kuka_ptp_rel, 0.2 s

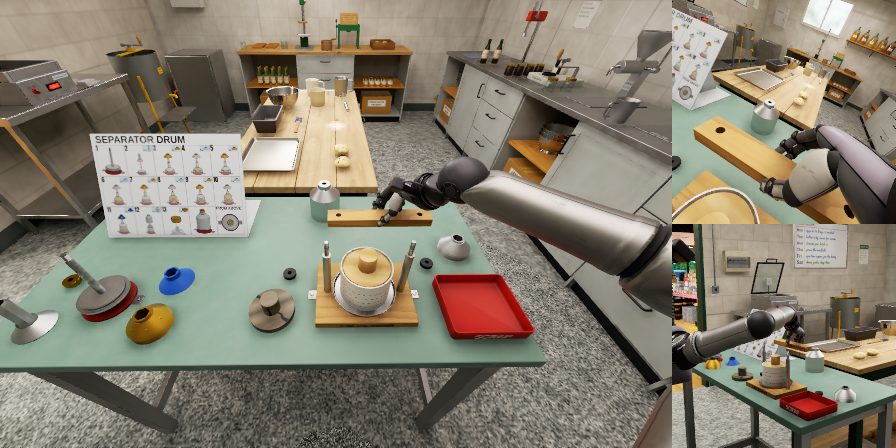R joints 122 50 66 99 -78 -44 54, 558 -62 199, -3 47 -88, 100 8 1, 30, tips 13 18 105, 20 60 105, 4 60 105, -8 35 47. Torso joints 722. Base. Camera 127 11 553, 75 4 -66, 5 -100 0

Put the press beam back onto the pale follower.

PTP_REL {A1 5.15, A2 1.14, A3 0.54, A4 4.01, A5 1.14, A6 -3.49, A7 3.56}
GRIP(15.0)
